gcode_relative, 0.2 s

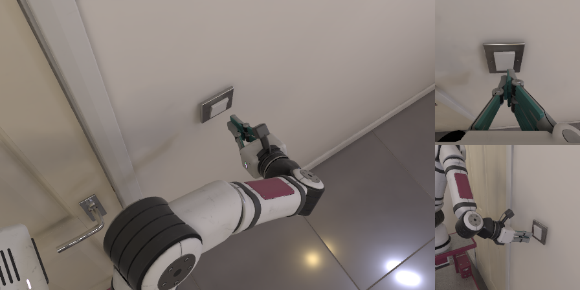R 683 324 1194, 6 90 -44, 100 -6 1, 0. Camera 364 -22 2067, 27 34 -90, 83 -56 4

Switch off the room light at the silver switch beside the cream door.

G91 G1 X-5.2 Y11.9 Z2.3 A0.0 B0.0 C0.0 S0.1
